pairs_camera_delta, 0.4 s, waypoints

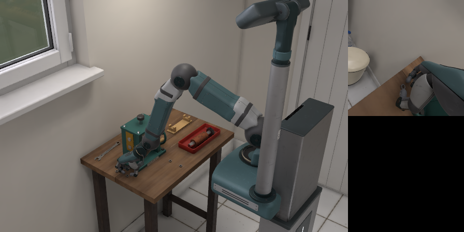R -205 263 1993, 0 85 53, -92 -21 34, 12, tips 18 27 106, 17 66 108, 6 43 74. Base. Camera 1266, 0 -85 -52

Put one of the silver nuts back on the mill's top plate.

position x=-2 y=+9 z=+7 rotation rx=+1.5 ry=-1.4 rz=-1.5 grip=+1 thumb thumb_x=+0 thumb_y=+0 thumb_z=+0 index index_x=+0 index_y=+0 index_z=+0 middle middle_x=+0 middle_y=+0 middle_z=+0 | base forward=+0 left=+0 turn_left=+0.0
